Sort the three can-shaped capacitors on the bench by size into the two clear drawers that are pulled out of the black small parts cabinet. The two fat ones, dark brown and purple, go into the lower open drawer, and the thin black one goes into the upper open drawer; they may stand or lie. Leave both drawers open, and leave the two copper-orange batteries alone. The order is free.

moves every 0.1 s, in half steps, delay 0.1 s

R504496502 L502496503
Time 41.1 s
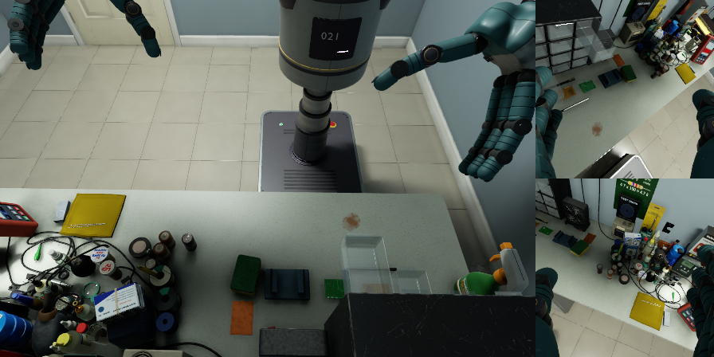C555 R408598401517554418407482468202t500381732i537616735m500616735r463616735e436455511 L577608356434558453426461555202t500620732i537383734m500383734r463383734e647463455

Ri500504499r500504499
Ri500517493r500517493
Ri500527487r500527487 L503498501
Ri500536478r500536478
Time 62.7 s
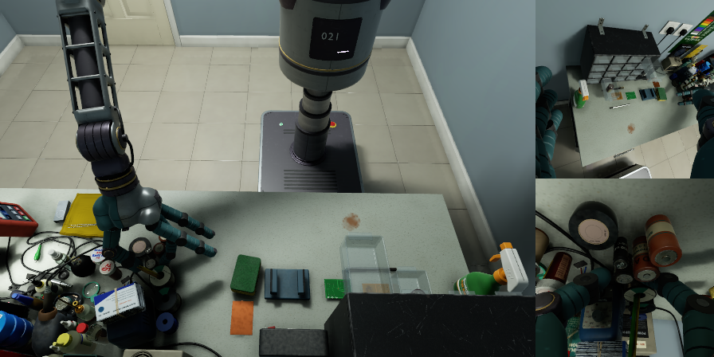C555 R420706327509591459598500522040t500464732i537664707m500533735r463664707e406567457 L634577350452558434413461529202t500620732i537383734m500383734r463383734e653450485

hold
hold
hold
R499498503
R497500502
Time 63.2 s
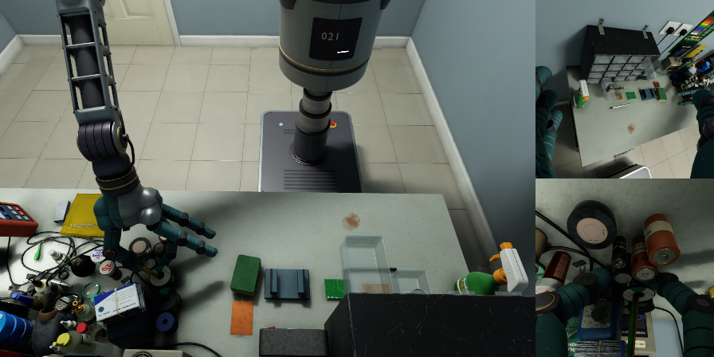C555 R420706327509591459598500522040t500464732i537664707m500533735r463664707e406567457 L634577350452558434413461529202t500620732i537383734m500383734r463383734e653450485

hold
hold
hold
Rt500503500m500496500
Rt500506500m500494500
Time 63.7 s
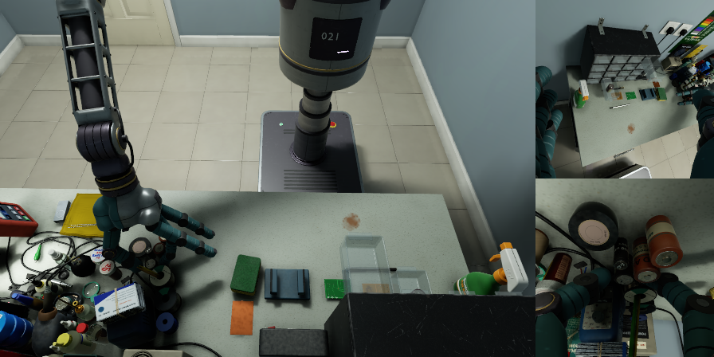C555 R420707327509591459598500522039t500465732i537664707m500532735r463664707e406568457 L634577350452558434413461529202t500620732i537383734m500383734r463383734e653450485

Rm500494500
Rt500506500m500494500
Rt500506500m500494500
Rt500503499m500495498
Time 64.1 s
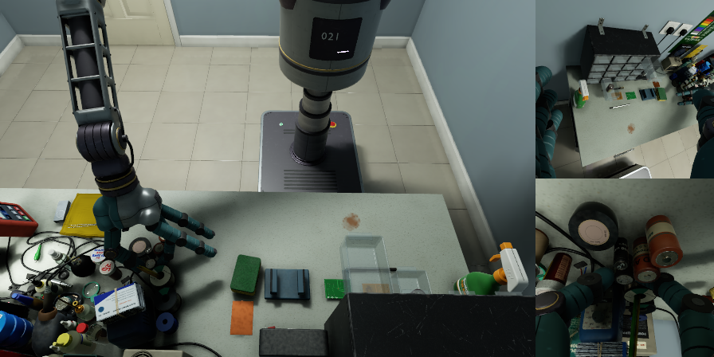C555 R420707327509591459598500522028t500471732i537664707m500527736r463664707e406567457 L634577350452558434413461529202t500620732i537383734m500383734r463383734e653450485

Rt500507497i500493506m500487495r500496504
Rt500512495i500490508m500480492r500491508
R501494502t500514494i500490508m500478491r500488510
R501482502t500514495i500490508m500478491r500489509
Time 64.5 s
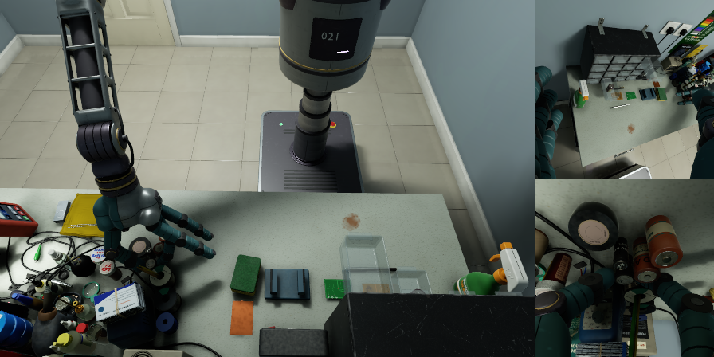C555 R420707327509591459598500522025t500472731i537655714m500525735r463656714e406567457 L634577350452558434413461529202t500620732i537383734m500383734r463383734e653450485

R501470502i500490507r500489508
R501454502i500489507r500491507
R502444503i500489507r500493505
R505424504i500489506r500493504
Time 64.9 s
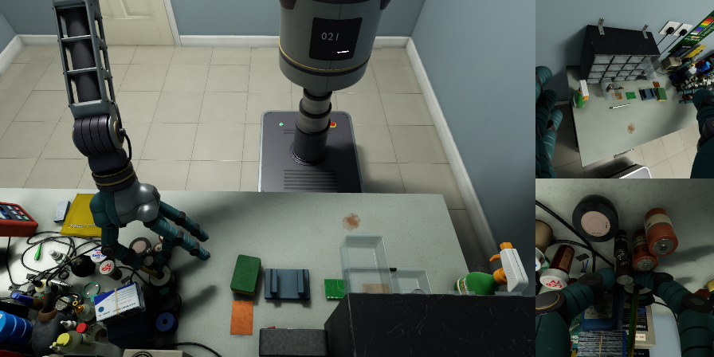C555 R420699327509590458598501522025t500472731i537642723m500525735r463645722e405561458 L634577350452558434413461529202t500620732i537383734m500383734r463383734e653450485

R514410508i500489506r500497502
R533406513502498499500i500489506r500497502
R555416524502496499500i500490505r500495503
R578438531502494499500i500492504r500497501e502444503
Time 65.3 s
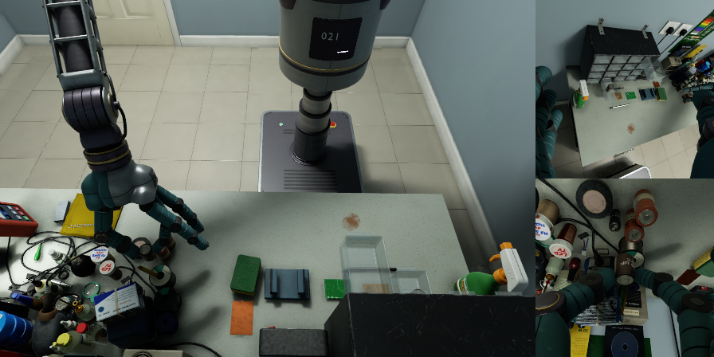C555 R426682330509590458597501523025t500472731i537629730m500525735r463639726e403545461 L634577350452558434413461529202t500620732i537383734m500383734r463383734e653450485

R594456535502492499500e506452499
R605470534502492499500r500497501e512464489
R609478529502492499500r500493503
R613486527r500492504 L502498503
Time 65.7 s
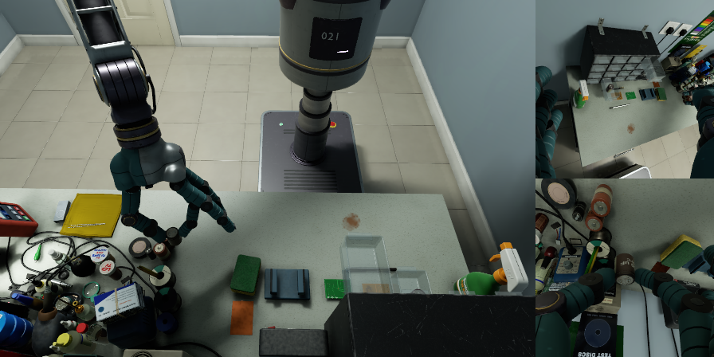C555 R447675336510590458596501527025t500472731i537624732m500525735r463634728e405534459 L634577350452558434413461529202t500620732i537383734m500383734r463383734e653450485

R611490524502494499500r500493503
R612490518502492499500r500493503e526498464
R613492516503492498500e525510463
R613494511502492496500
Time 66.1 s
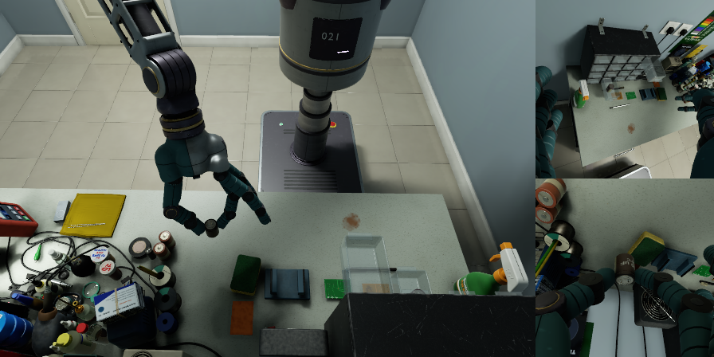C555 R470674340512590459595501531025t500472731i537624732m500525735r463625732e410531453 L635578350452558434413461529202t500620732i537383734m500383734r463383734e653450485

R613496508501492497500
R614498506502492499500
R613496504502494499500e542520448
R612496502502494499500e539526452
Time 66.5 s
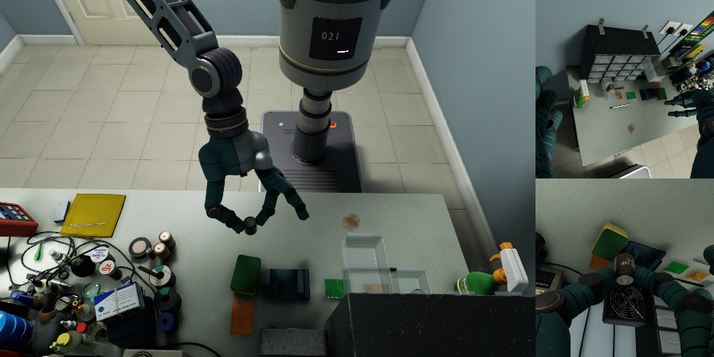C555 R493674340514591460594501535025t500472731i537624732m500525735r463625732e418533443 L635578350452558434413461529202t500620732i537383734m500383734r463383734e653450485

R610498503499492498500
R611496500499492498500
R610498499499494498500 L499496503
R611498496499494498500
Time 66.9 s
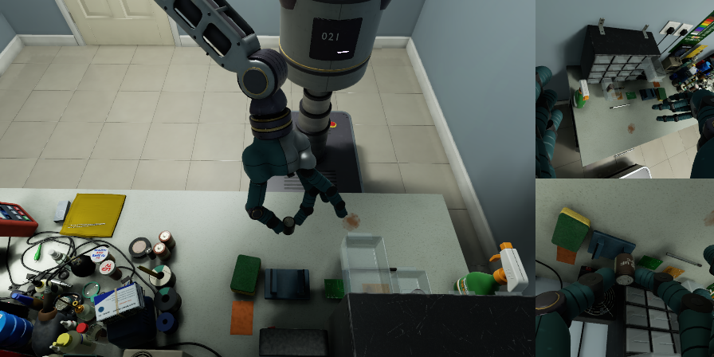C555 R517674340516591461592501539025t500472731i537624732m500525735r463624732e428537433 L635577350452558434413461529202t500620732i537383734m500383734r463383734e653450485

R611498496499492498500e559528450
R611498496499492498500e563532450
R610498494499494498500e569528451
R611498491499494498500e574526452
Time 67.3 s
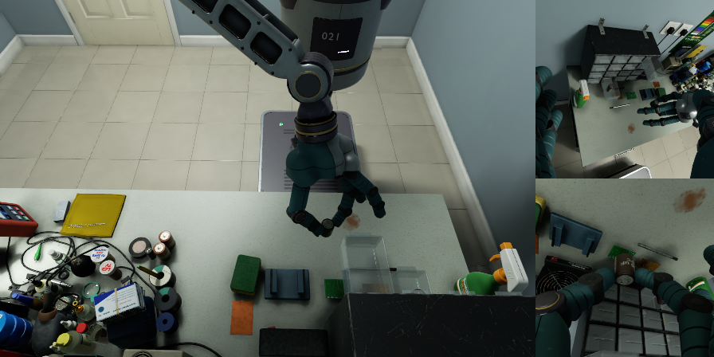C555 R540675338518591462590500543025t500472731i537624732m500525735r463624732e441542422 L635577350452558434413461529202t500620732i537383734m500383734r463383734e653450485

R611500491499492498500e575530454 Le497504488
R608498486499492498500e579526457
R607496482499492498500e583524459
R604500477499492498500e585530463
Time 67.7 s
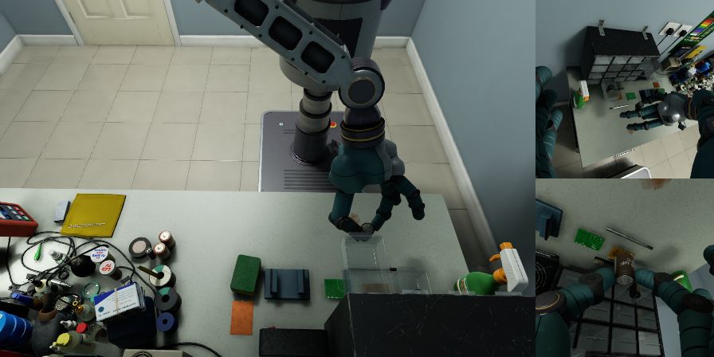C555 R564676335520591464588500548025t500472731i537624732m500525735r463624732e458547413 L635578350452558434413461529202t500620732i537383734m500383734r463383734e652450485

R600494465497490499500e585528467
R583490447497488499500e579526473
R564488431498488497500e569528479
R537488416497490495500e555532484
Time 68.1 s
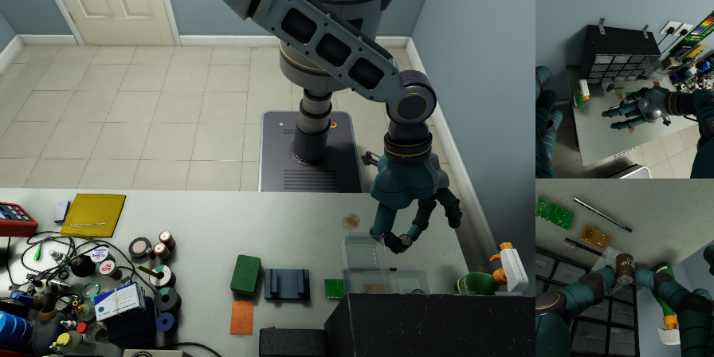C555 R583675325522591465584500555025t500472731i537624732m500525735r463624732e475551407 L635577350452558434413461529202t500620732i537383734m500383734r463383734e652450485

R517498418496494498500e547540489
R504508435e534540494
R500512461494500497500 Le501508490
R494510482494500497500
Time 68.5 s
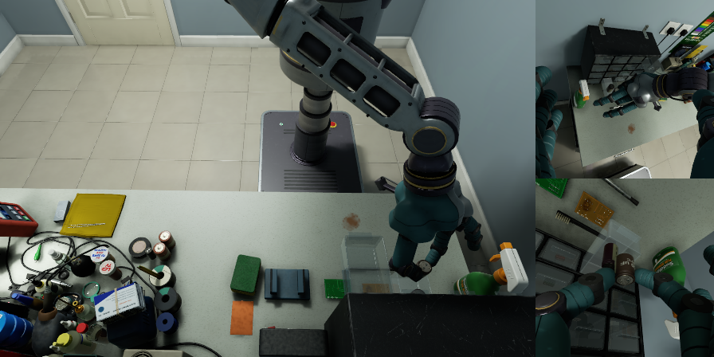C555 R586677311524591467582499557025t500472731i537624732m500525735r463624732e483558406 L635577350452558434413461529202t500620732i537383734m500383734r463383734e652449485

hold
hold
hold
R497498502
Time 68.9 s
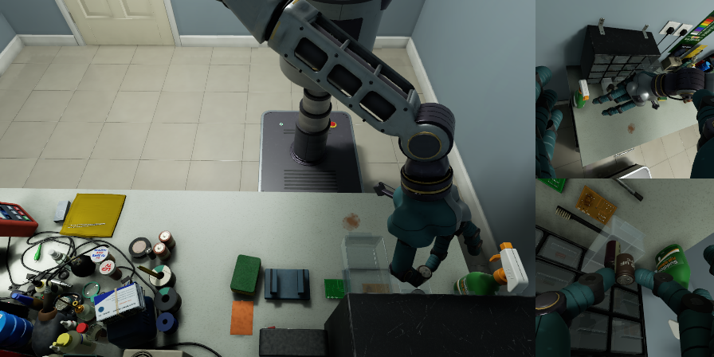C555 R586677310525590465582500557025t500472731i537624732m500525735r463624732e482559406 L635577351452558434413461529202t500620732i537383734m500383734r463383734e652450485

hold
R496496500
R494498501
hold
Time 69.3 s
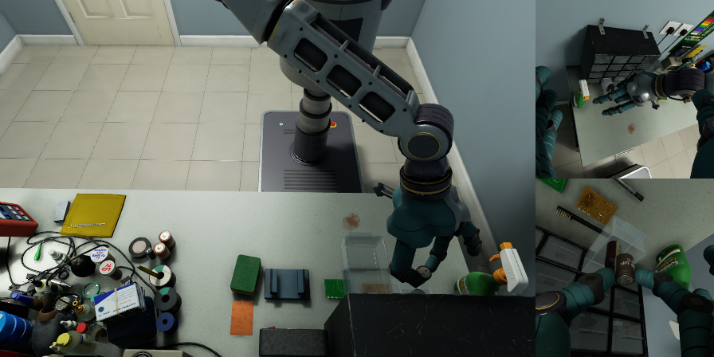C555 R585678310525590465582500557025t500472731i537624732m500525735r463624732e482559406 L635578350452558434413461529202t500620732i537383734m500383734r463383734e652450485

hold
hold
R496506500501500502500
R494518501
R494524501
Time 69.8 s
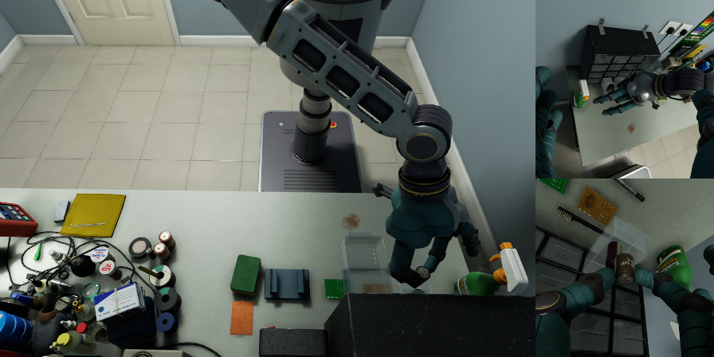C555 R585679310524591465582500557025t500472731i537624732m500525735r463624732e483560406 L635578350452558434413461529202t500620732i537383734m500383734r463383734e652450485

R495520503
R497514502
R498510504
R499504503
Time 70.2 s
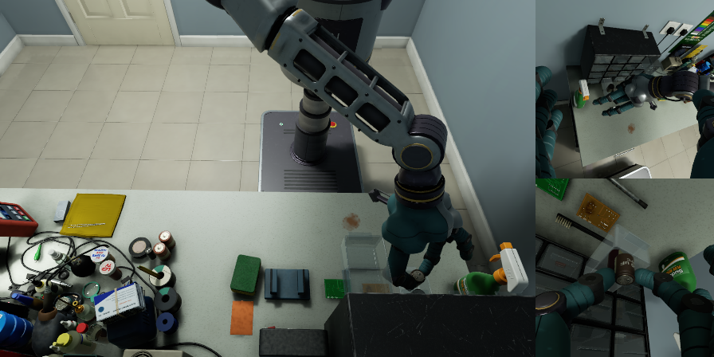C555 R584684310524591465582500557025t500472731i537624732m500525735r463624732e484563406 L635578350452558434413461529202t500620732i537383734m500383734r463383734e652450485

hold
hold
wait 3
R498494504
hold
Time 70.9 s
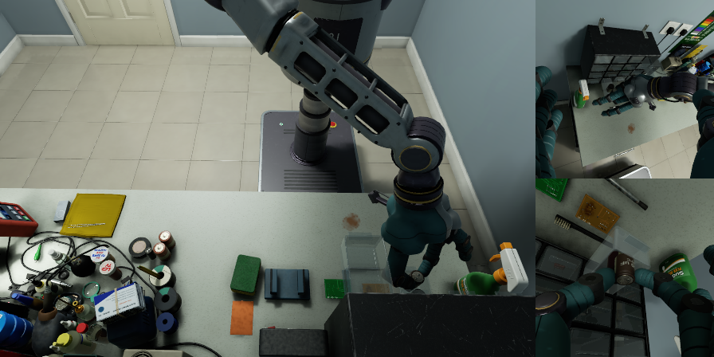C555 R584685310524591465582500557025t500472731i537624732m500525735r463624732e484563406 L635578350452558434413461529202t500620732i537383734m500383734r463383734e652450485

hold
hold
Rt500492500i500501499m500504500r500501499
Rt500494499m500504499
Rt500495498
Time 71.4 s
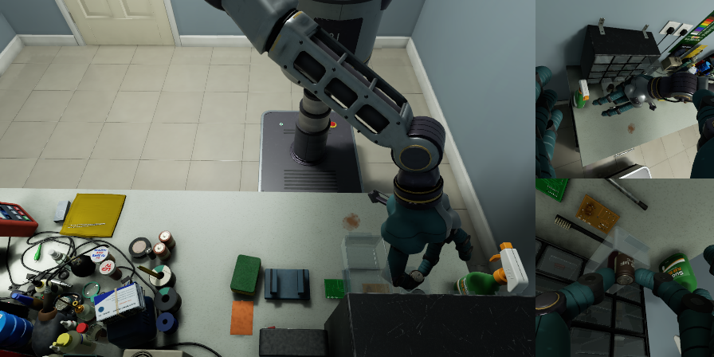C555 R584685310524591465582500557029t500469731i537624732m500526734r463625732e484563406 L635578350452558434413461529202t500620732i537383734m500383734r463383734e652450485

Rt500494499m500505500
Rt500496501m500506501
Rt500498502m500504501
hold
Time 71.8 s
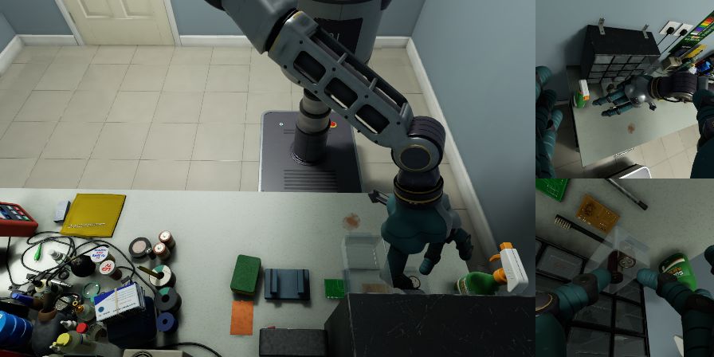C555 R584684310524591465582500557041t500463731i537625731m500533734r463625731e484563406 L635578350452558434413461529202t500620732i537383734m500383734r463383734e652450485

hold
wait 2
R499484503t500505500i500539475m500495500r500539475
R498470504
R496458509501498502500t500505500m500495500
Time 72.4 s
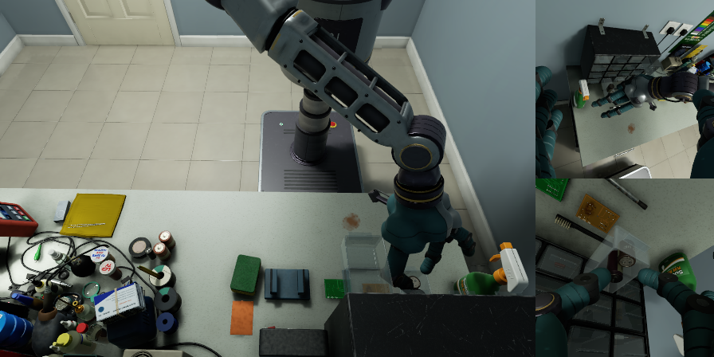C555 R584682310524590465582500557035t500467732i537655714m500530735r463656714e483561406 L635578350452558434413461529202t500620732i537383734m500383734r463383734e652450485

R492458518501494506500t500501499m500497499r500508493
R490466534503486510500t500506498i500497502m500491497r500497503
R484480548505480513500t500501500i500501500m500498500r500501500
R477494560506476518500t500505499i500496503m500492498r500496504
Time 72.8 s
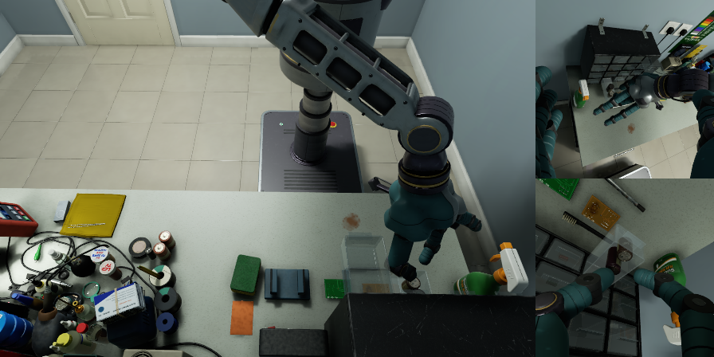C555 R582676316521592468576504564024t500471731i537662709m500523733r463662708e480554406 L635578350452558434413461529202t500620732i537383734m500383734r463383734e652450485

R472502567506472522500t500499501i500503498m500503501r500502498
R466506568509470523500t500500501m500503501
R458508568510470525500t500499501m500505502
R447508561510470525500r500505495
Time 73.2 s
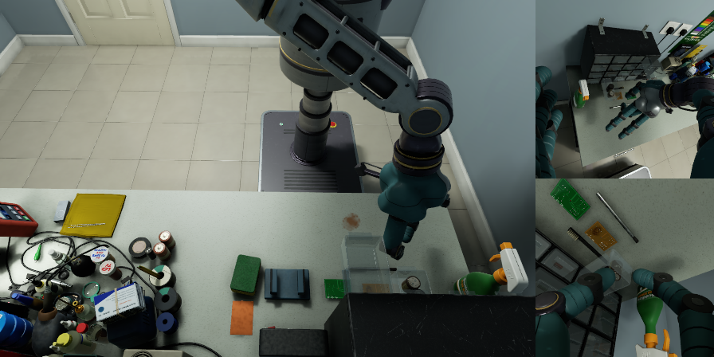C555 R575678330512596475560513579027t500471732i537665706m500526734r463660710e478548407 L635578350452558434413461529202t500620732i537383734m500383734r463383734e652450485

R439506554510470525500
R420504546510470525500e484490505
R409502539509470523500r500505495e476490507
R397502530510472522500e468492509
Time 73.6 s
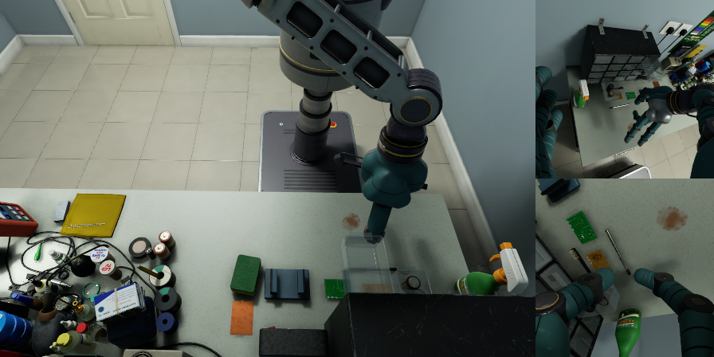C555 R560679340501598481538518591027t500471732i537665706m500526735r463660710e473544408 L635578350452558434413461529202t500620732i537383734m500383734r463383734e652450486

R392500521510472522500r500506495
R388500514508474521500r500504496
R388502510507476519500
R385500504507480519500e464494514
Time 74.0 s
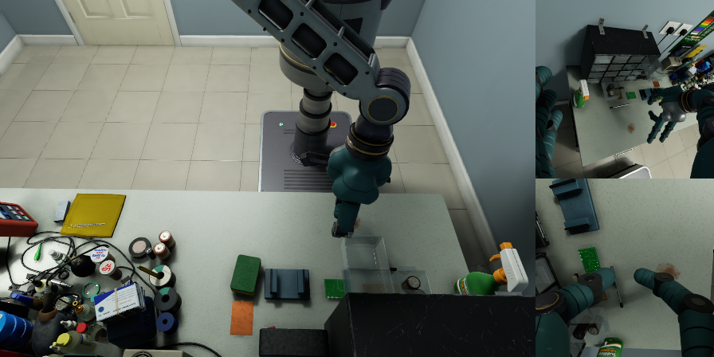C555 R537680343491598484517517597027t500471732i537665706m500526735r463664707e465539411 L635578350452558434413461529202t500620732i537383734m500383734r463383734e652450485

R385498502506480518500
R384502500506480518500
R386502499506482518500
R389500495505482516500
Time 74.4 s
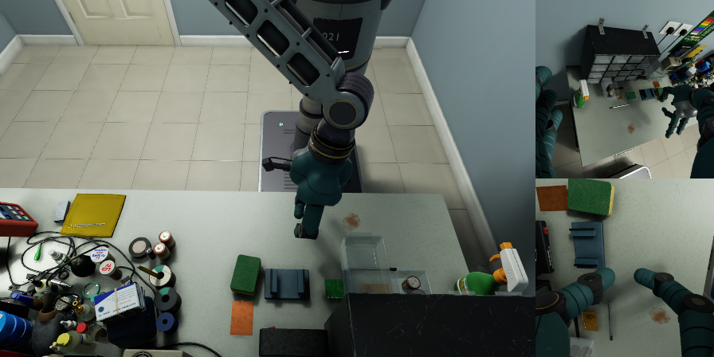C555 R513680343481597486500515599027t500471732i537665706m500526735r463664706e457536415 L635578350452558434413461529202t500620732i537383734m500383734r463383734e652450485

R389500495505482516500e470496515
R388502493504484514500e466500517
R389504495504484514500e470502515
R388502493504484514500e471502514
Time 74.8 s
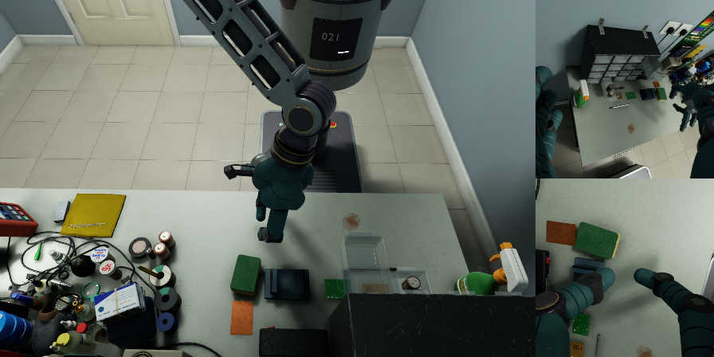C555 R490682341473595486485511598027t500471732i537665706m500526735r463664706e449534419 L635578350452558434413461529202t500620732i537383734m500383734r463383734e652450485

R389502492504484514500e472498516
R388504493503486512500e472502516
R389506492503486512500e472506516
R389504492502486511500e471506517
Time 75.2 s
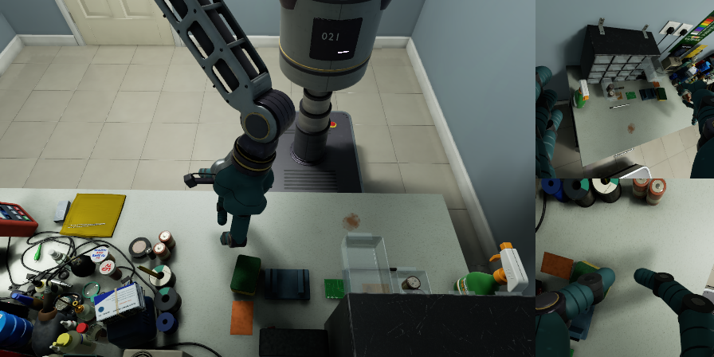C555 R466683339467593485472506596027t500471732i537665706m500526735r463664706e442533424 L635578350452558434413461529202t500620732i537383734m500383734r463383734e652450485

R389504492502488511500e474508515
R389506492500488512500e472508519
R392508493501490509500e472516516
R389510492500492507500
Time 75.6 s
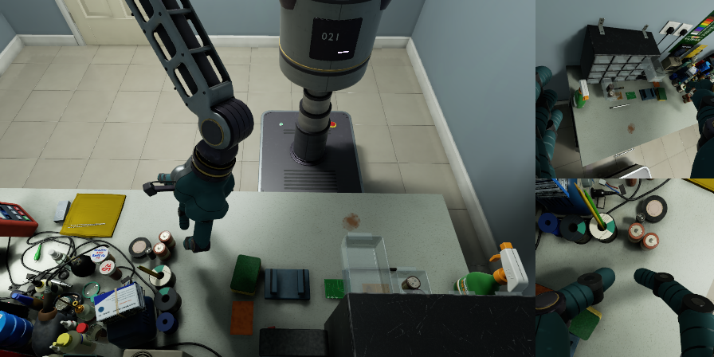C555 R443685337462591483463502593027t500471732i537665706m500526735r463664706e435534428 L635578350452558434413461529202t500620732i537383734m500383734r463383734e652450485

R391514491500492507500
R399520494
R416524495499496503500
R443526498
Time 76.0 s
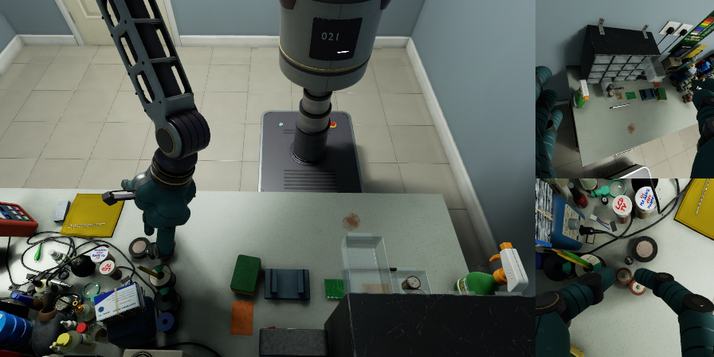C555 R422689335460590482459500591027t500471732i537665706m500526735r463664706e430538431 L635577350452558434413461529202t500620732i537383734m500383734r463383734e652450485

R469526499
R489514502
R499504503
hold
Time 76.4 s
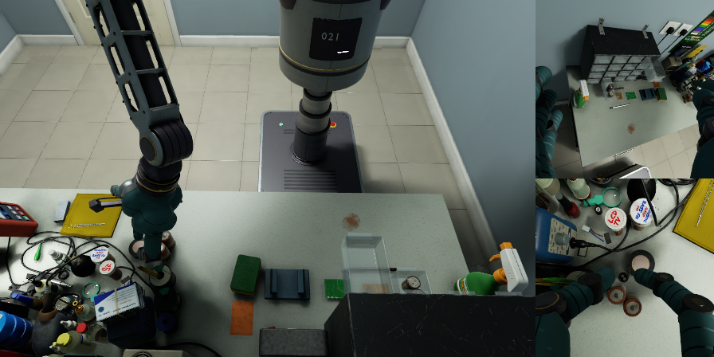C555 R417693335460590482459500591027t500471732i537665706m500527735r463664706e429541432 L634578350452558434413461529202t500620732i537383734m500383734r463383734e652450485

R503496501
R503498501
R504512500498500501500
R509528499499500503500
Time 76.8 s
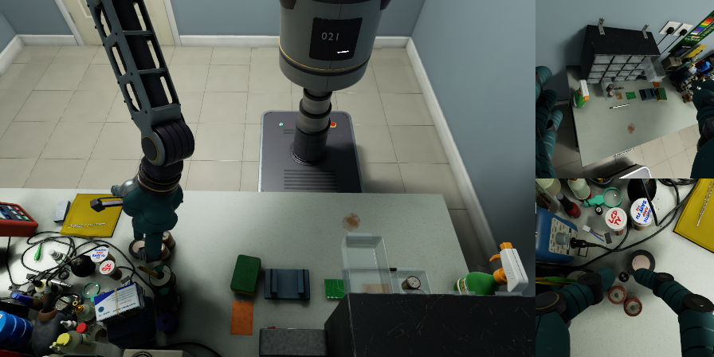C555 R417694335459590481459500591027t500471732i537665706m500527735r463664706e429542431 L634577350452558434413461529202t500620732i537383734m500383734r463383734e652450485

R507536500
R505536501e507544492
R502530503498500501500e502538496
R499522503e506526494
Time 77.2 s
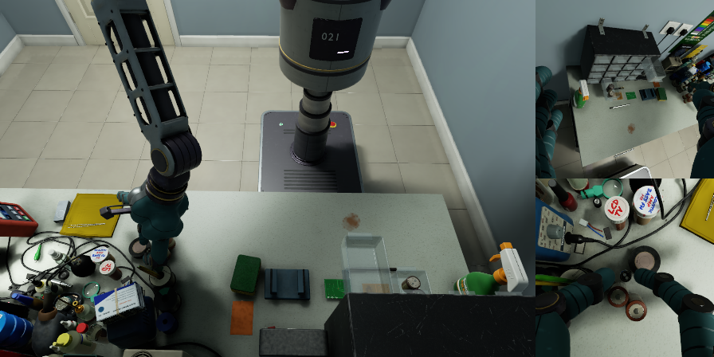C555 R418703335458589482459499591027t500471732i537665706m500527735r463664706e431549429 L634578350452558434413461529202t500620732i537383734m500383734r463383734e652450485

R501514502e506522494
R501512502e506520494
R502510503
hold
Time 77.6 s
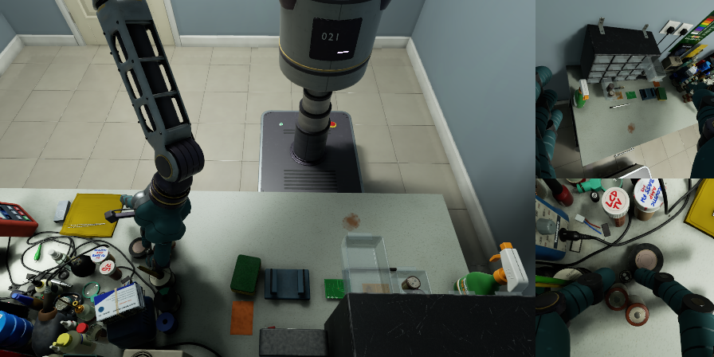C555 R418706335458589481459500591027t500471732i537665706m500527735r463664706e431552429 L635577350452558434413461529202t500620732i537383734m500383734r463383734e652450485

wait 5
R501496502
hold
hold
Rt500505500m500495500
hold
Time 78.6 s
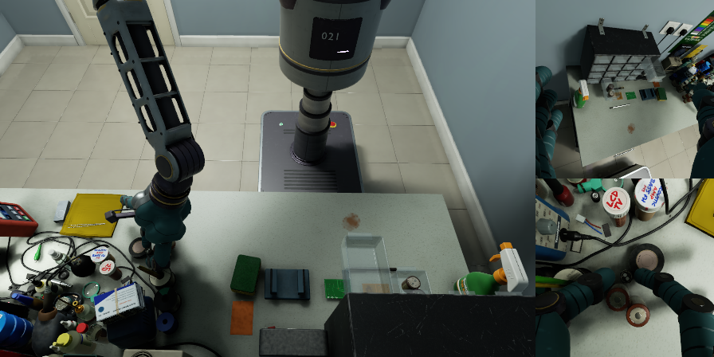C555 R419706335458589481459500591026t500471732i537665706m500526735r463664706e431552429 L635577350452558434413461529202t500620732i537383734m500383734r463383734e652450485

Rt500505500m500495500
Rt500505500m500495500
Rt500505500m500495500
Rt500502499i500499500m500496498r500499501
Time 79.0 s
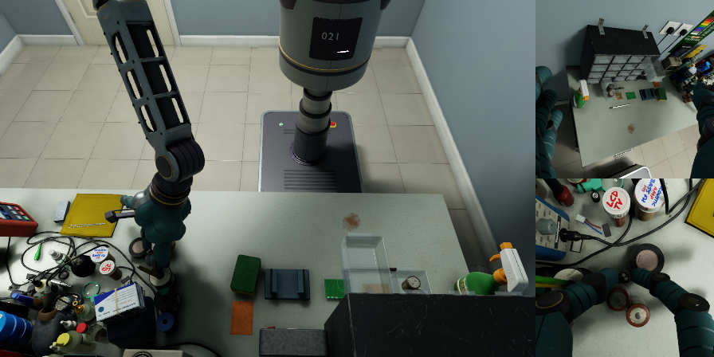C555 R419706335458589481459500591016t500477732i537665706m500521735r463664706e431552429 L635577350452558434413461529202t500620732i537383734m500383734r463383734e652450485

Rt500506497i500496504m500488495r500493506
R501498502t500511495i500491508m500481491r500490508
R501490502t500513495i500490508m500479491r500490508
R501478502t500513495i500490508r500490508
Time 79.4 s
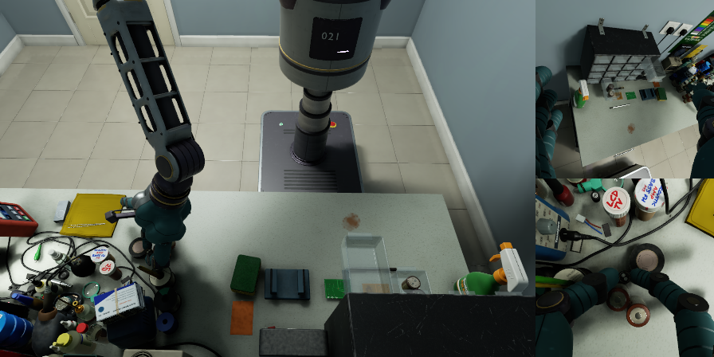C555 R419706335458589481459500591013t500477731i537656714m500519734r463655714e431551429 L634578350452558434413461529202t500620732i537383734m500383734r463383734e652450485

R501460502i500490508r500490507
R501448502i500489507r500489507
R503430501i500489507r500489507
R507410500i500491505r500489506
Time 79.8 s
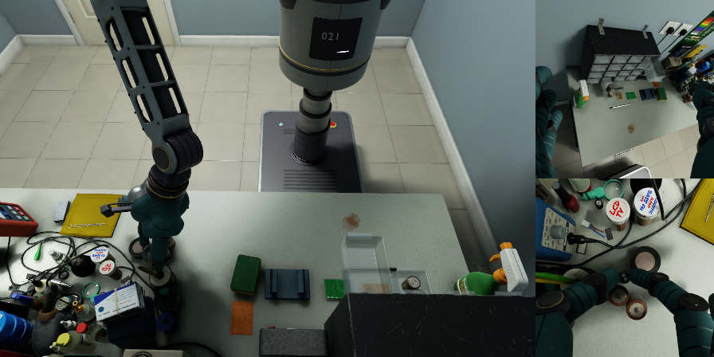C555 R419696334458589480459501591013t500478731i537642723m500519734r463642723e430543430 L634578350452558434413461529202t500620732i537383734m500383734r463383734e652450485

R521396497i500489506r500489506
R543394494502498499500i500490506r500489506e509440504
R564404491i500491505r500491505e520450495
R580416486503496501500i500494503r500492504e530460487
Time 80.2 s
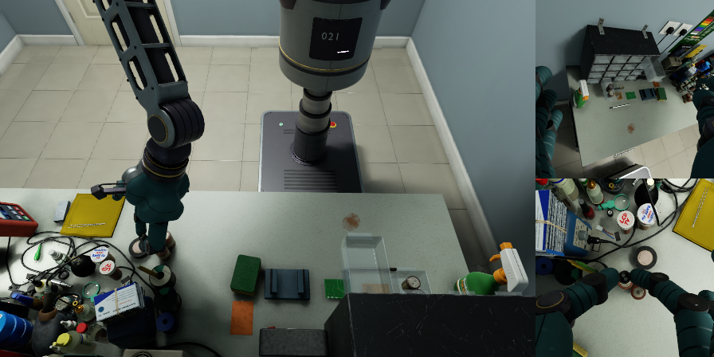C555 R427676333459589479457501590013t500478731i537631730m500519734r463629730e431528433 L634578351452558434413461529202t500620732i537383734m500383734r463383734e652450485

R590426480503496501500
R596434479503496501500
R599438480502496499500i500498501m500480492
R601442479502496499500
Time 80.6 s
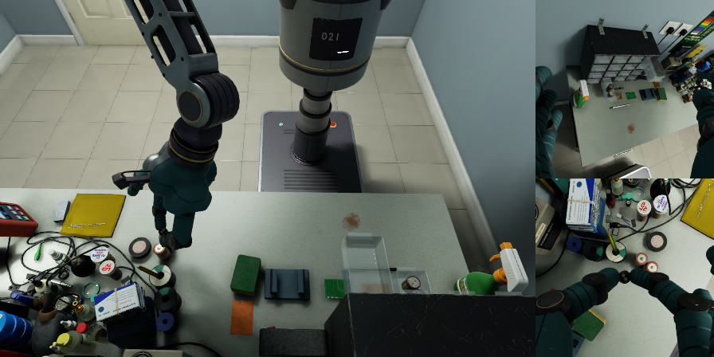C555 R446662329460589479454501589013t500478731i537627731m500519734r463625732e439520429 L634578350452558434413461529202t500620732i537383734m500383734r463383734e652450485

R600442477500496500500
R599442475500496500500e550494471
R599444475500496500500
R600448477502494499500
